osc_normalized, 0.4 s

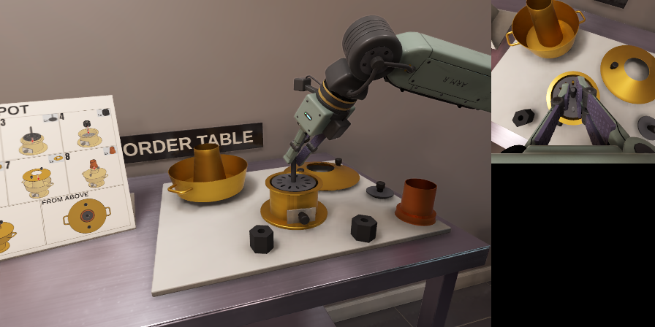R 701 126 149, 57 19 -80, 32 -95 0, 10. Camera 208 378 333, 90 -26 -34, -30 -95 -5

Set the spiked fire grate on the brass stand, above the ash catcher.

[-0.001, 0.001, -0.148, 0.000, 0.000, 0.000, 1.00]
